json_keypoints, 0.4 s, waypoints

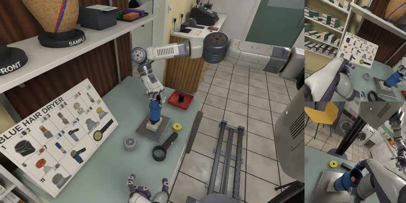R 602 -96 193, 1 1 -100, -93 36 0, 49, tips 16 17 124, 24 82 125, 6 82 125, -10 42 56, -22 42 51. L 449 277 233, 30 -81 -50, -94 -35 0, 52, tips 15 -1 124, 15 -92 125, 6 -43 75, -10 -40 66, -22 -39 59. Base. Camera 364 458 688, 32 -70 -64, -90 -44 3
{"right": {"points": [600.9, -97.3, 313.1, 634.4, -108.2, 193.2, 569.6, -83.3, 193.0], "thumb": [15.5, 17.4, 124.4], "index": [24.3, 81.9, 125.2], "middle": [6.3, 81.7, 125.1], "ring": [-10.3, 41.9, 56.4], "little": [-21.9, 41.9, 51.3]}, "left": {"points": [412.8, 375.1, 292.4, 415.2, 265.0, 232.8, 482.4, 289.8, 232.8], "thumb": [14.8, -1.3, 124.0], "index": [15.3, -92.4, 125.1], "middle": [6.5, -43.4, 74.7], "ring": [-9.8, -40.2, 65.7], "little": [-21.5, -38.8, 59.5]}, "base": [0.0, 0.0, 0.000]}

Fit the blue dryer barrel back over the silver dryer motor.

{"right": {"points": [599.5, -98.4, 311.6, 619.3, -117.9, 191.8, 583.5, -76.8, 191.5], "thumb": [21.2, 67.3, 102.3], "index": [21.3, 54.8, 119.2], "middle": [5.8, 54.5, 116.2], "ring": [-10.5, 42.1, 56.2], "little": [-21.3, 41.0, 51.9]}, "left": {"points": [413.1, 375.0, 292.4, 415.3, 264.9, 232.7, 483.0, 289.8, 232.7], "thumb": [14.8, -1.2, 124.0], "middle": [5.6, -43.4, 74.0], "ring": [-9.8, -41.0, 65.0], "little": [-21.3, -38.8, 59.5]}, "base": [0.0, -0.2, 0.000]}
